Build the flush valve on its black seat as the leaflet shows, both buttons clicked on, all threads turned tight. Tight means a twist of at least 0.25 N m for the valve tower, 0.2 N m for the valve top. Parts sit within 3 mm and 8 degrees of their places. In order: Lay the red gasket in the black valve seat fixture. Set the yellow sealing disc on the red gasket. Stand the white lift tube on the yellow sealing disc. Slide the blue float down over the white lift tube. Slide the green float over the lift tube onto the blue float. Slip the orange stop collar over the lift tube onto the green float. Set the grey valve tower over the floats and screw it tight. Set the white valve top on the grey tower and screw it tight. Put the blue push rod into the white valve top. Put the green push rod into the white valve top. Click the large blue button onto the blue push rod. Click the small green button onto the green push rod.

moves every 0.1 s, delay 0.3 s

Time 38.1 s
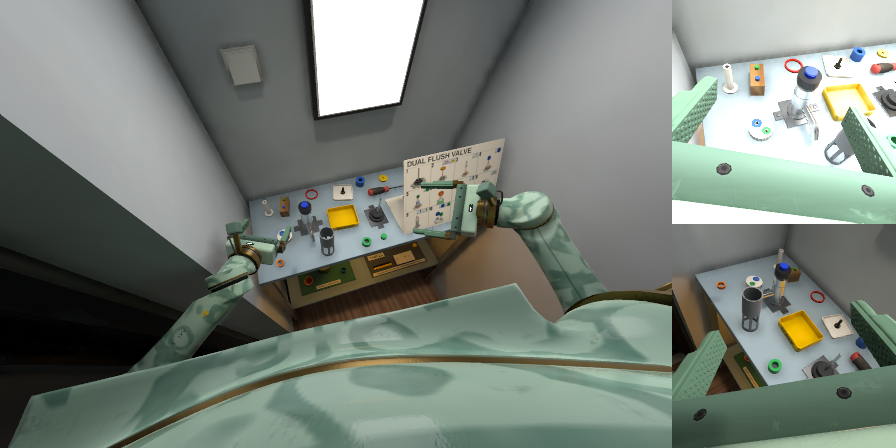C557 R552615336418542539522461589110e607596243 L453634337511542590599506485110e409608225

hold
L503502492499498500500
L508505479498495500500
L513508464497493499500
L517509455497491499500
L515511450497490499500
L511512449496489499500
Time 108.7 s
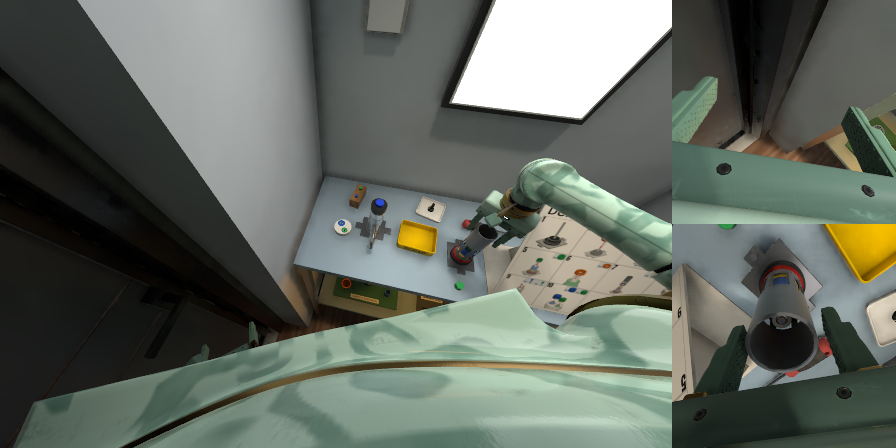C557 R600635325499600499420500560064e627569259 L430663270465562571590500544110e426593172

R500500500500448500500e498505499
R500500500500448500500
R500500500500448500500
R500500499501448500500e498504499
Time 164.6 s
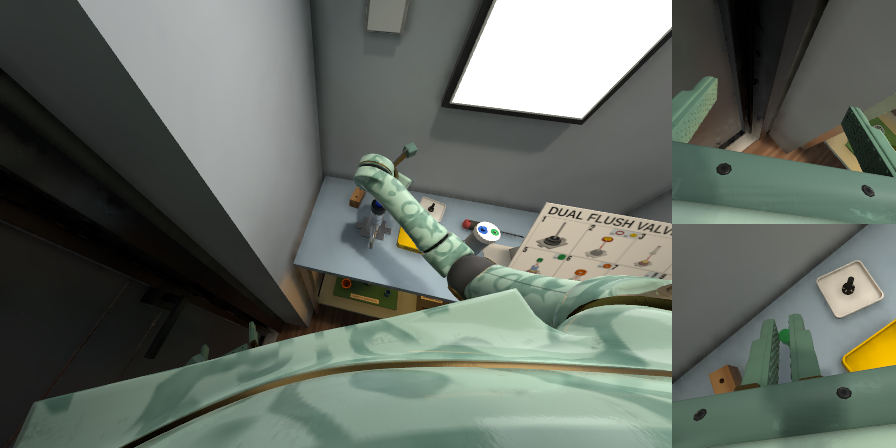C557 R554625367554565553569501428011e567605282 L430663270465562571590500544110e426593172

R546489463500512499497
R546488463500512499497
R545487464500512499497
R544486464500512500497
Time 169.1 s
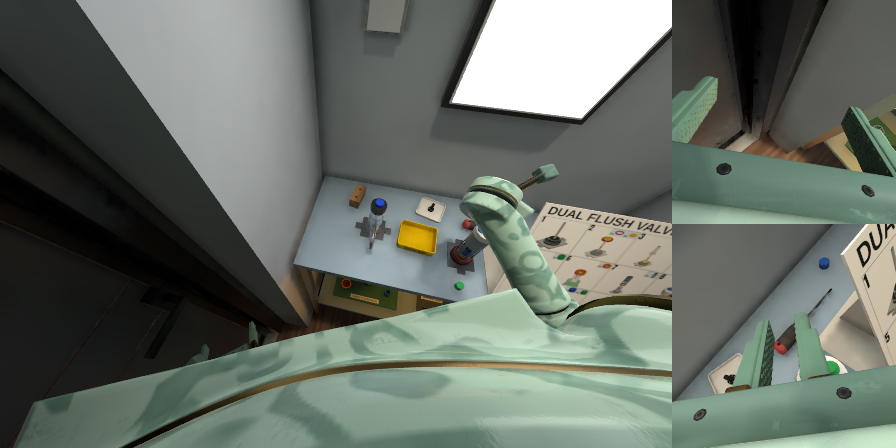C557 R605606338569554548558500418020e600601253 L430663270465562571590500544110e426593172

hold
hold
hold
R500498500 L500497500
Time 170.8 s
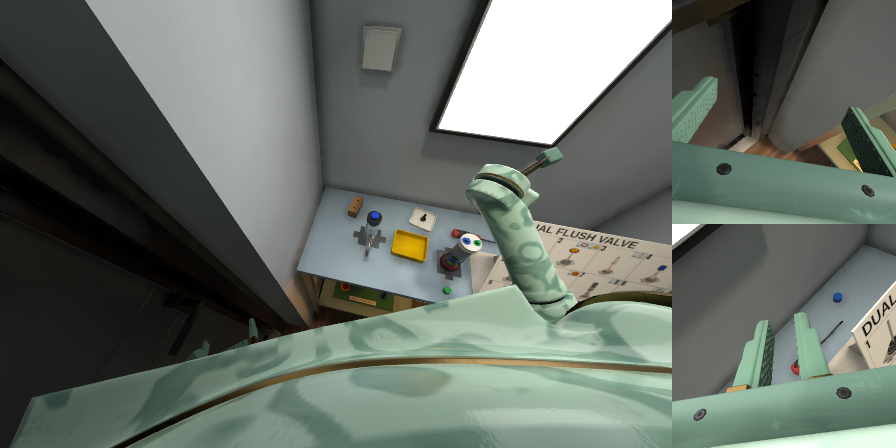C557 R606603343568552551560500420020e595604254 L429663272465562571590500544110e425594174

hold
B499499501
B498497502
B495494505
B493490507
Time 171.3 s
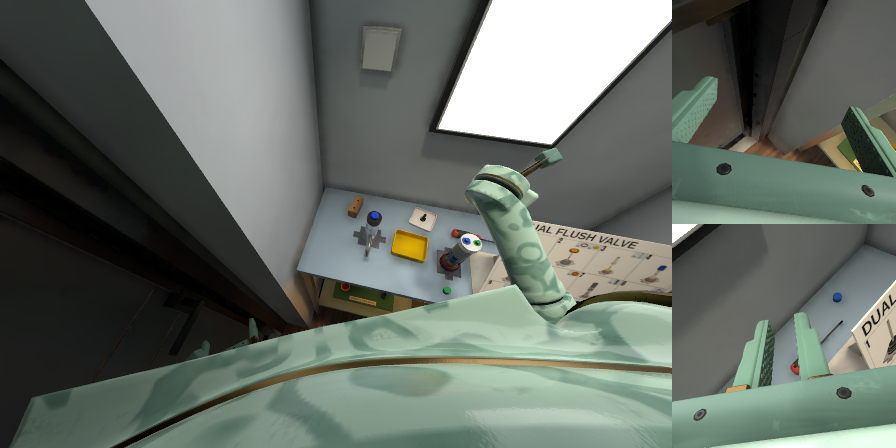C557 R606603343568552551560500420020e594604254 L429663272465562571590500544110e425594174

B490486510
B488483512
B486481515
L500499499 B484478517
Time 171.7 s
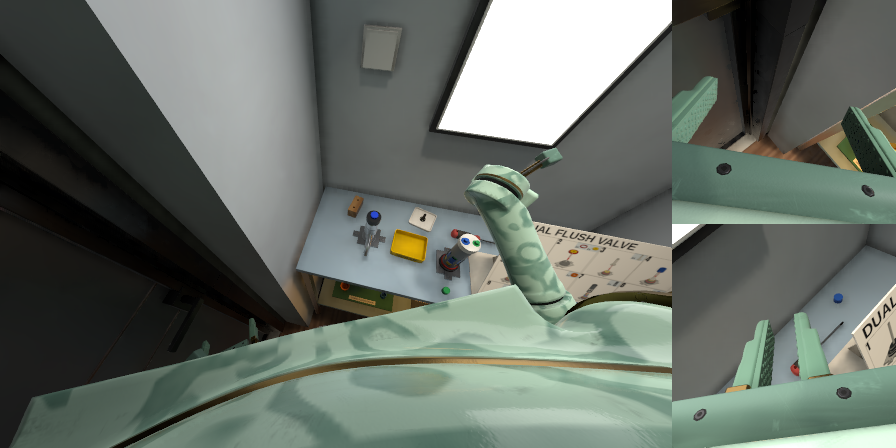C557 R606603343568552551560500420020e595604254 L429663272466562571590500544110e427594173

B482475519
B481472520
B480470522
B478468524
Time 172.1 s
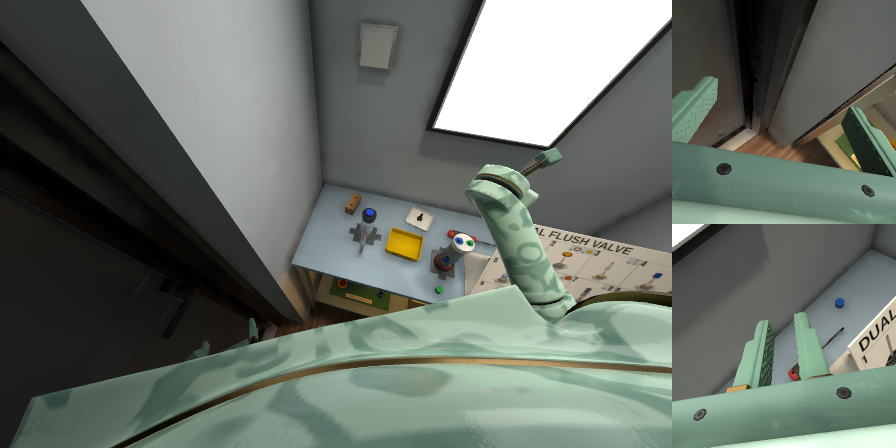C557 R606603343568552551560500420020e594604254 L429663272466562571590500544110e426594174

B476467525
B476465526
B475464526
B475463527
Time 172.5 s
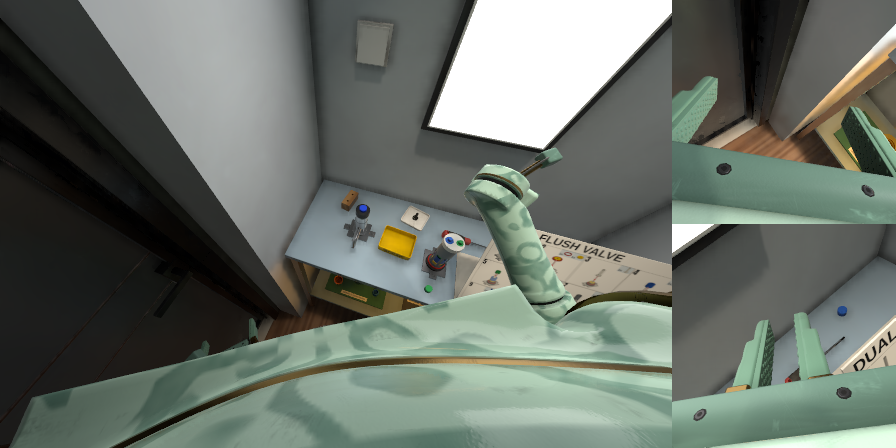C557 R606603343568552551560500420020e596604254 L429663272465562571590500544110e428594172

B474463527
B474463528
B474464527
B475464527
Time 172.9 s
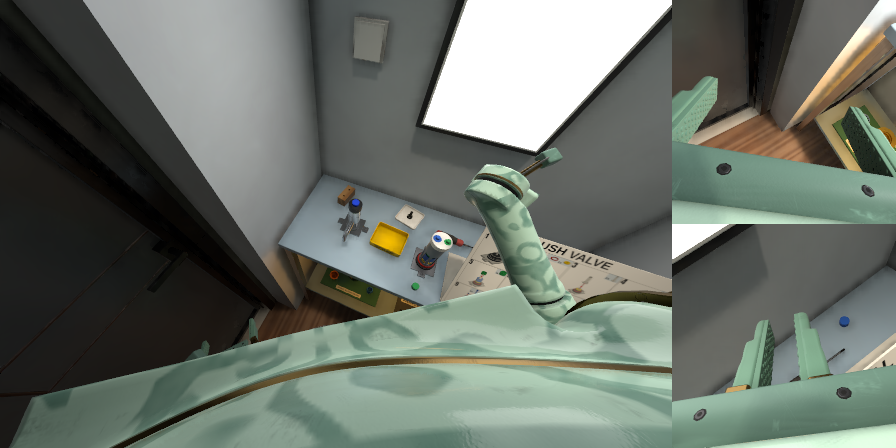C557 R606603343568552551560500420020e596604254 L429663272465562571590500544110e428594172

B476465526
L500500501 B477466525
B477467524
B478469523
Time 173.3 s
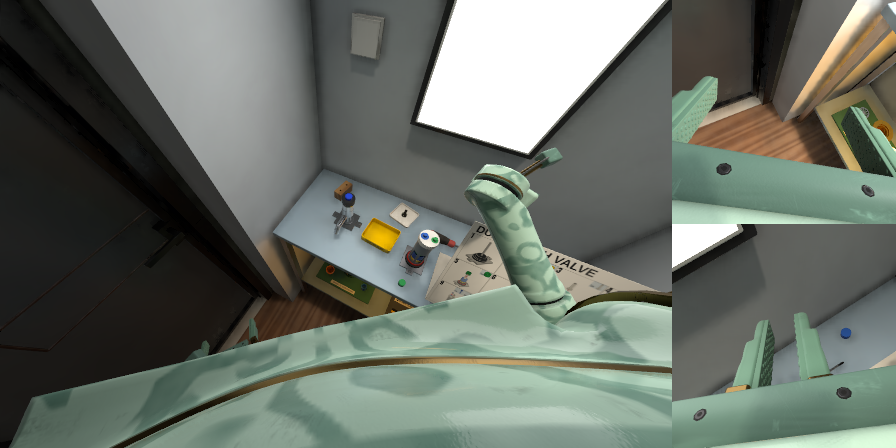C557 R606603343568552551560500420020e596604254 L429663272465562571590500544110e428594173

B480472521
B482474519
B483476518
B485479516
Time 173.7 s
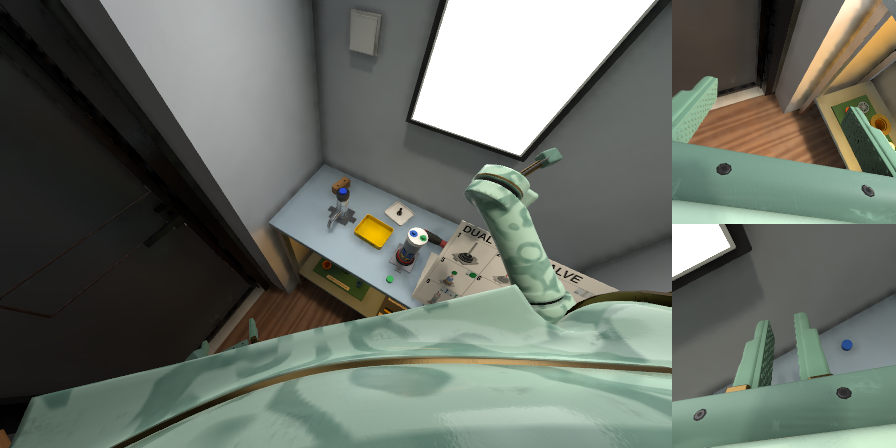C557 R606603343568552551560500420020e595604254 L429663272465562571590500544110e427594173

B487482513
B490486511
B492489509
B494492506
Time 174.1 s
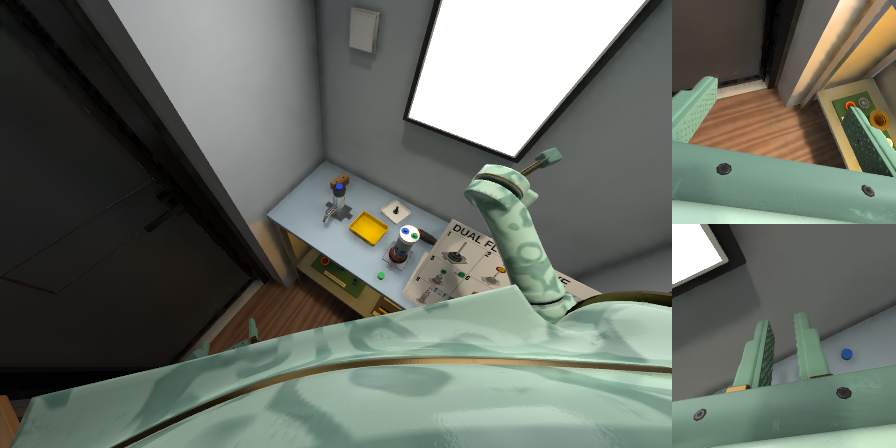C557 R606603343568553551560500420020e594604254 L429663272465562571590500544110e425594174

B496495503
hold
hold
hold
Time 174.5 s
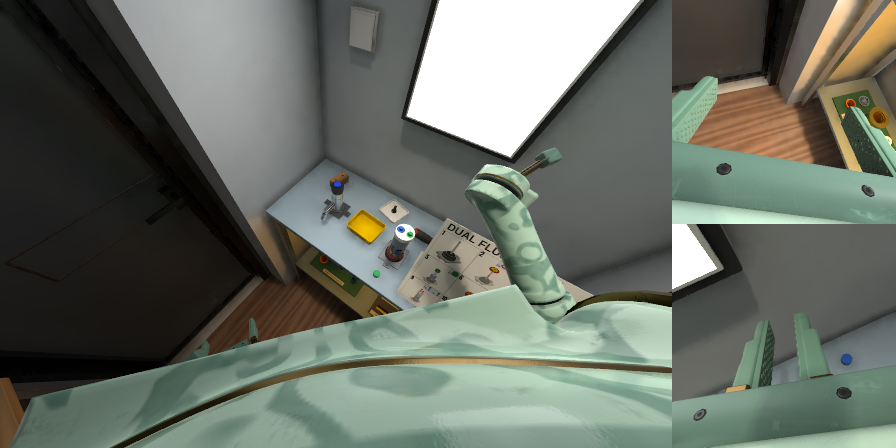C557 R606603343568552551560500420020e594604254 L429663272465562571590500544110e425594174

Re506496501
Re521487504
Re534478508
R500500500e538472511
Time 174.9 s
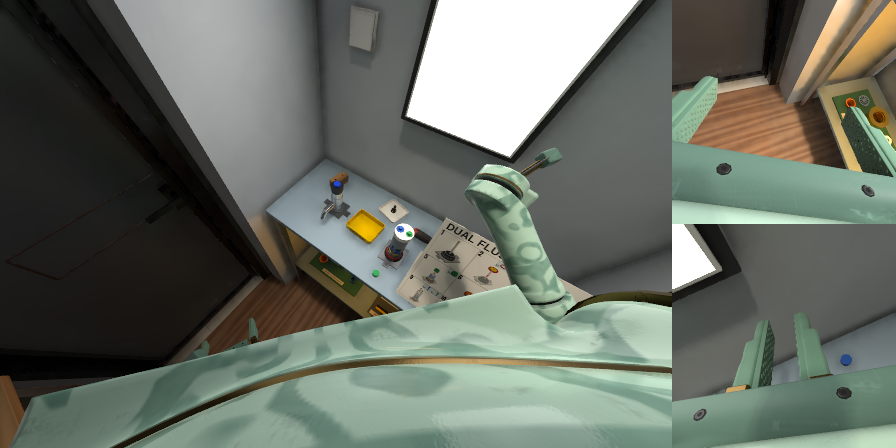C557 R606603343568552551560500420020e595604254 L429663272465562571590500544110e426594174

Re536468513
R499499501e534466515
Re531464517
Re528462518
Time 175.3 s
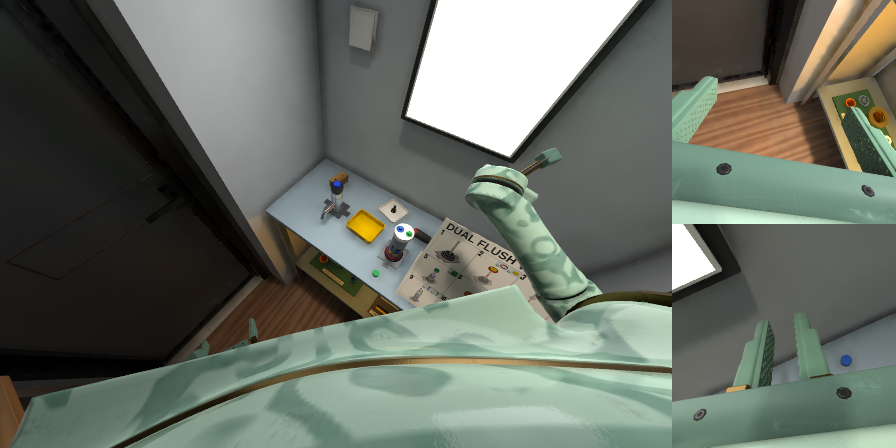C557 R606603343568552551560500420020e609593258 L429663272465562571590500544110e425594174

Re524461518
Re520461519
Re516462519
Re512464519
